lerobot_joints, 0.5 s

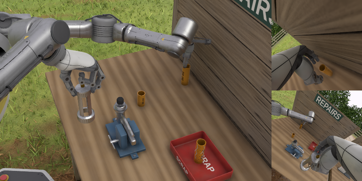R joints 125 80 -86 119 -73 67 -140, 454 -129 387, 0 0 -100, 88 47 0, 33, tips 14 26 134, 26 75 135, 7 75 135, -11 46 60. L joints 69 39 -50 66 38 -114 109, 780 371 135, -1 -1 -100, -10 -99 1, 50, tips 13 -18 134, 26 -84 136, 7 -83 135, -11 -43 71. Torso joints 594. Base. Camera 639 -883 1036, -4 76 -65, 100 6 0
{"right_j1.pos": 124.5, "right_j2.pos": 80.2, "right_j3.pos": -85.7, "right_j4.pos": 119.1, "right_j5.pos": -73.3, "right_j6.pos": 66.7, "right_j7.pos": -139.6, "right_grip.pos": 32, "right_thumb_x.pos": 14.5, "right_thumb_y.pos": 25.6, "right_thumb_z.pos": 133.9, "right_index_x.pos": 26.0, "right_index_y.pos": 75.4, "right_index_z.pos": 135.2, "right_middle_x.pos": 7.0, "right_middle_y.pos": 74.9, "right_middle_z.pos": 135.0, "right_ring_x.pos": -11.0, "right_ring_y.pos": 46.4, "right_ring_z.pos": 59.8, "left_j1.pos": 69.1, "left_j2.pos": 39.1, "left_j3.pos": -50.4, "left_j4.pos": 65.7, "left_j5.pos": 37.9, "left_j6.pos": -114.4, "left_j7.pos": 108.9, "left_grip.pos": 48, "left_thumb_x.pos": 13.2, "left_thumb_y.pos": -17.5, "left_thumb_z.pos": 134.1, "left_index_x.pos": 25.9, "left_index_y.pos": -84.0, "left_index_z.pos": 135.7, "left_middle_x.pos": 6.8, "left_middle_y.pos": -83.3, "left_middle_z.pos": 135.1, "left_ring_x.pos": -10.7, "left_ring_y.pos": -43.4, "left_ring_z.pos": 71.2, "t1.pos": 594.3, "forward.pos": 0.0, "left.pos": 0.0, "turn_left.pos": 0.0}

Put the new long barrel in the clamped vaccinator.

{"right_j1.pos": 124.6, "right_j2.pos": 80.2, "right_j3.pos": -85.7, "right_j4.pos": 119.1, "right_j5.pos": -73.2, "right_j6.pos": 66.8, "right_j7.pos": -139.6, "right_grip.pos": 17, "right_thumb_x.pos": 15.5, "right_thumb_y.pos": 56.6, "right_thumb_z.pos": 123.9, "right_index_x.pos": 23.2, "right_index_y.pos": 58.4, "right_index_z.pos": 130.2, "right_middle_x.pos": 6.5, "right_middle_y.pos": 60.3, "right_middle_z.pos": 129.4, "right_ring_x.pos": -11.0, "right_ring_y.pos": 46.4, "right_ring_z.pos": 59.8, "left_j1.pos": 69.6, "left_j2.pos": 38.5, "left_j3.pos": -50.7, "left_j4.pos": 62.1, "left_j5.pos": 37.2, "left_j6.pos": -113.6, "left_j7.pos": 109.8, "left_grip.pos": 48, "left_thumb_x.pos": 12.7, "left_thumb_y.pos": -17.1, "left_thumb_z.pos": 134.1, "left_index_x.pos": 25.9, "left_index_y.pos": -84.0, "left_index_z.pos": 135.6, "left_middle_x.pos": 6.7, "left_middle_y.pos": -83.4, "left_middle_z.pos": 135.0, "left_ring_x.pos": -11.2, "left_ring_y.pos": -43.9, "left_ring_z.pos": 70.9, "t1.pos": 594.3, "forward.pos": 0.0, "left.pos": -0.1, "turn_left.pos": 0.0}
